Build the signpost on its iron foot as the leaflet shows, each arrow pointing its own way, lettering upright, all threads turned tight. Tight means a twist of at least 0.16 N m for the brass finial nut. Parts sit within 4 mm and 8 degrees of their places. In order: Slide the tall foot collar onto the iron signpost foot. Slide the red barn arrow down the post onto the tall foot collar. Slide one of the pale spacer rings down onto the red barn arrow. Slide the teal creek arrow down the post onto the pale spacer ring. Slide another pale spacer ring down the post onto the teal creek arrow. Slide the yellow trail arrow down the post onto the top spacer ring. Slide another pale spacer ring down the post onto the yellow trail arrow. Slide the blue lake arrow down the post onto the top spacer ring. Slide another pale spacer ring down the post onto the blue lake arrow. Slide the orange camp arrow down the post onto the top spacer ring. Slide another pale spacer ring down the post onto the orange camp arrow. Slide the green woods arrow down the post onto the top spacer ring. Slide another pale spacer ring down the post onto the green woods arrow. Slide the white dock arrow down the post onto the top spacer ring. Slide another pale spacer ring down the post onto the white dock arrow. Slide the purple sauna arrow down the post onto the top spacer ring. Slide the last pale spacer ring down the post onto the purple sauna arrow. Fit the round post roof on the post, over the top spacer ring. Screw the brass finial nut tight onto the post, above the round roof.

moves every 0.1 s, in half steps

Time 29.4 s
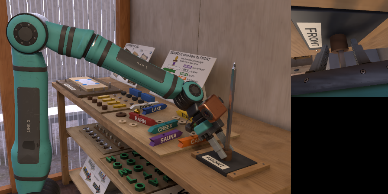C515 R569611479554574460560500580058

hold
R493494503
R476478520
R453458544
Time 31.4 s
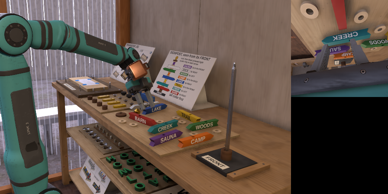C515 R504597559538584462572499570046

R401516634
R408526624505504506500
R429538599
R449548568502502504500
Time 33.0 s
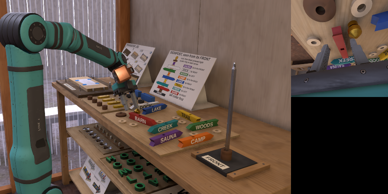C515 R486606584534587463574500567046

hold
hold
R504518491
R510536484500498500500
R516548478
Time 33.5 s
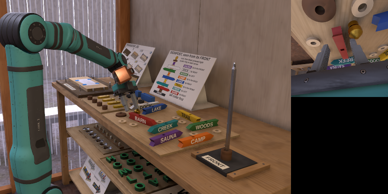C515 R486606584534587463574500567046

R518556478
R517556481
R503500501500500500500
R502496504
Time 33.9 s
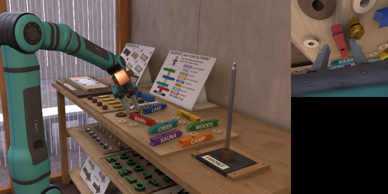C515 R487608582538586466573495568045

hold
hold
hold
R498494494498500501500
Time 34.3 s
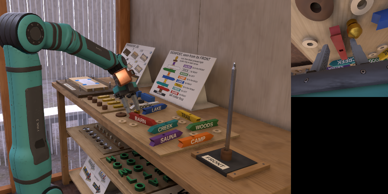C515 R488608583537586465573496568046

R510496483490500498500
R519502470482500495500
R522518466481500493500
R516532474487500493500
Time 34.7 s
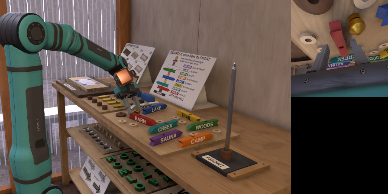C515 R490608579538583459573500568046

R507530487
hold
R498504497
hold
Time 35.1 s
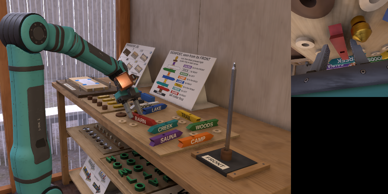C515 R491612578540581457573500568046

hold
hold
R499498498500500500460
R499498498500500500460
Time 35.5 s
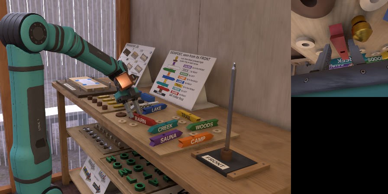C515 R491612578540581457573500568027

R499498498500500500462
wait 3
R503484496
R505458493
R512422484
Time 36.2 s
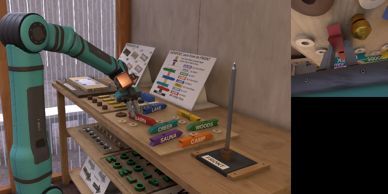C515 R491611577540581457573500568021

R522390469
R534370454500502500500
R545362440500504500500
R553362431499506498500
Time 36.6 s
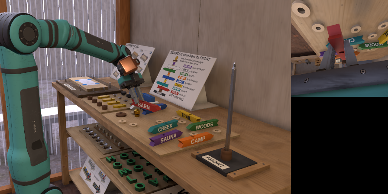C515 R496592571539582457574500568021

R558366423499506498500
R561372418499508498500
R564376413499508498500
R568380407497510499500
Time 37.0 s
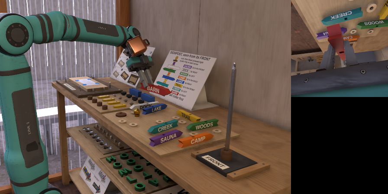C515 R505573561537582456576500565021

R570384405497510499500
R575390402498510497500
R577394400498508497500
R579398397498508497500
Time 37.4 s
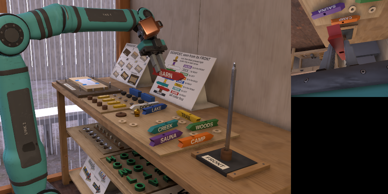C515 R518552543535582454580500561021

R582404394499508498500
R584410391499510498500
R588416386499510498500
R589422383498510497500
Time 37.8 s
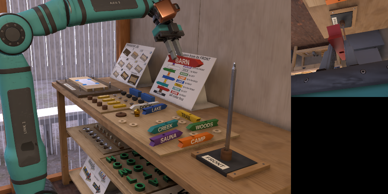C515 R532537526532582453582500557021

R591430379496508498500
R592440378496508498500
R595452376497508497500
R597468376499506498500
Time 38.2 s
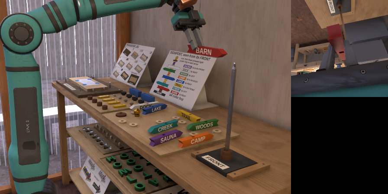C515 R547527506530582451585501553021

R594484377499504498500
R586502388
R571516405
R549520435
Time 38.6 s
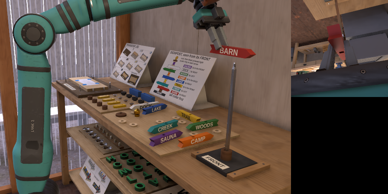C515 R562526487529582450586501551021

R528514465
hold
hold
hold
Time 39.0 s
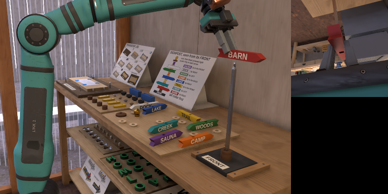C515 R565528483530581450586500551021

hold
hold
R496498501
R493498504
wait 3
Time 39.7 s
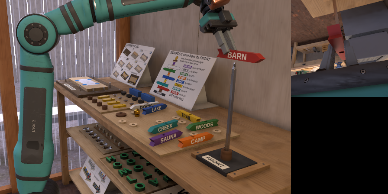C515 R565528483530581450586500551021

hold
R499506501500502497500
R499516501500504497500
R499526501500504497500
R497532500
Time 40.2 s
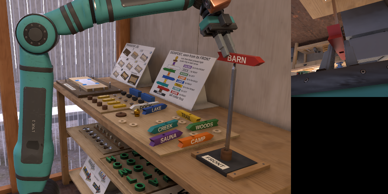C515 R565531484530581449587499550021

R497538500
R497544500
R497552500
R497560500
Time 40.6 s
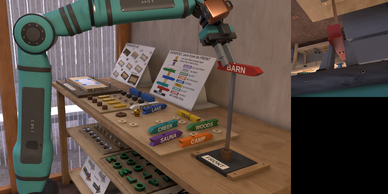C515 R565539483530581449587499550021

R496570501
R496576501
R496584501
R497590500
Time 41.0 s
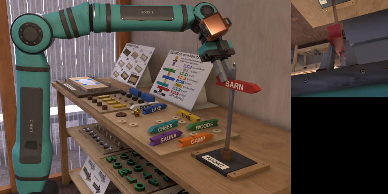C515 R565553483530581449587499550021

R497598500
R497604500
R496612501
R496620501
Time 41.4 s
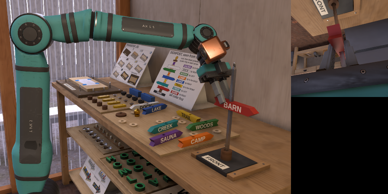C515 R565570483530581449587499550021

R496628501
R497630500
R497626500
R497614500
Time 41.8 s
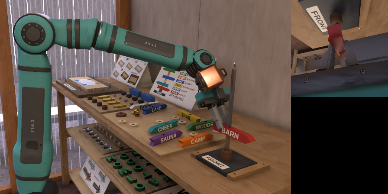C515 R565592483530581449587499550021

R496590501
R496566501
R497536500
hold
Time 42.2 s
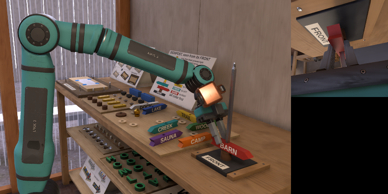C515 R565603483530581449587499550021

hold
hold
R497498500500500500523
hold
hold
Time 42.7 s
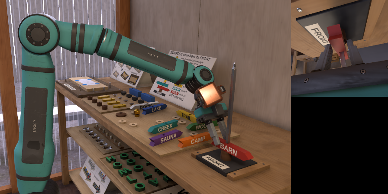C515 R565603483530581449587499550043

hold
R491484514
R481460536
R465440572499496501500
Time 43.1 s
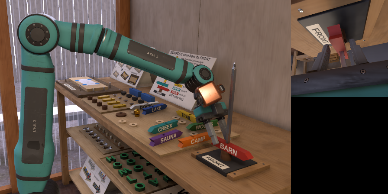C515 R564602485530581449587499550044

R452436608497490500500
R443450637497480500500
R441466651497466497500
R441478657497456497503
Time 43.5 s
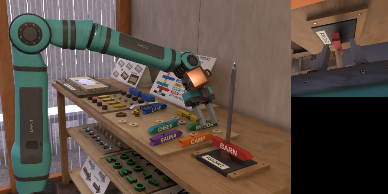C515 R558593502533580450583500555044

R441488656498450497500
R443494659498448497509
R443502660498446497500
R444506662497446495504
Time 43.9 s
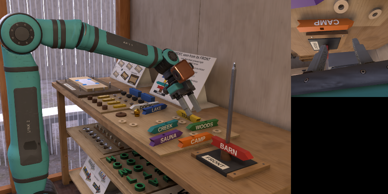C515 R548591527547578459565500576056

R445510661498446494500
R445516661498446494500
R446520662499446496500
R447528660501450496500
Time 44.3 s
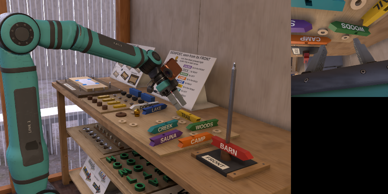C515 R538593557561575476536501593060

R452538656502458496500
R463550635502470498500
R480560604
R492554566502492500500
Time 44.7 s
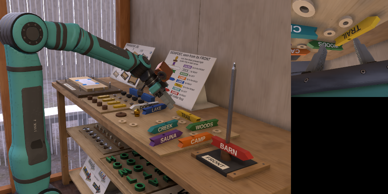C515 R532601580566574488518501598060

R499536532
hold
hold
hold
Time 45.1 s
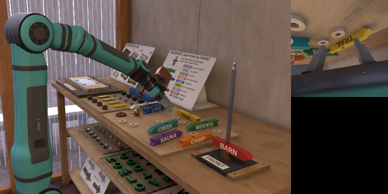C515 R532605584566574489517500599060

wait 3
R500498498
hold
hold
R515518494500500500494
R527538489
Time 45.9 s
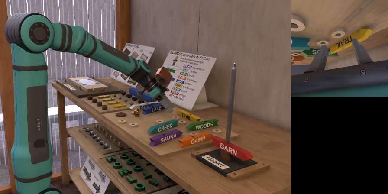C515 R532606584566574489516500599054

R538552488
R533548490
R521530492
hold
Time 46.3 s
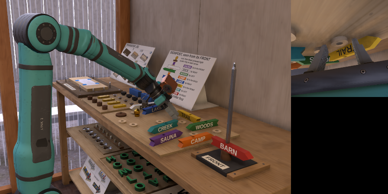C515 R538615583566574489516500599054

hold
hold
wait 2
R500498500500498500460
R500498500500498500460
